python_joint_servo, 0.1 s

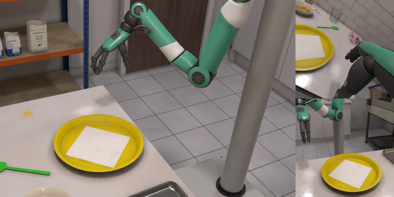R joints 55 8 121 30 -103 -41, 437 -313 211, 0 0 -100, 100 0 0, 119, tips 21 -14 152, 30 130 154, 6 130 155. Camera 1136 1103 1109, -45 -70 -55, -87 48 8
arm.servo_j([0.963, 0.132, 2.108, 0.532, -1.798, -0.722])
arm.gripper.move(0.119)
arm.move_thumb(0.021, -0.014, 0.152)
arm.move_index(0.030, 0.130, 0.154)
arm.move_middle(0.006, 0.130, 0.155)

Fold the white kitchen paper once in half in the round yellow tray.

pass
